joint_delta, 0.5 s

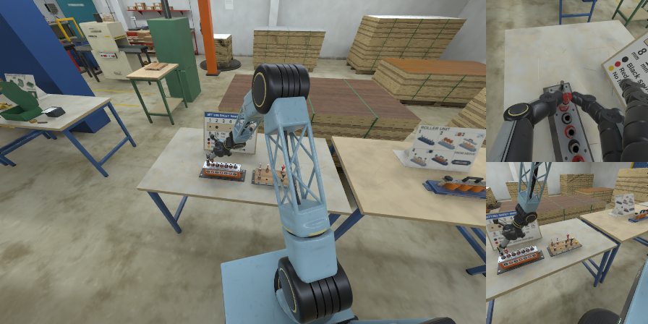R joints -2 41 7 106 -86 -26 135, 829 233 193, 46 55 -69, 80 -60 5, 8, tips 0 -16 175, 30 98 175, 0 14 177, -30 94 176. Torso joints 603. Camera 19 187 907, 69 -14 -71, -20 -98 0

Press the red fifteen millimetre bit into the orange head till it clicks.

R501519502499530501463492t500522489i500500500m500465481r500500500
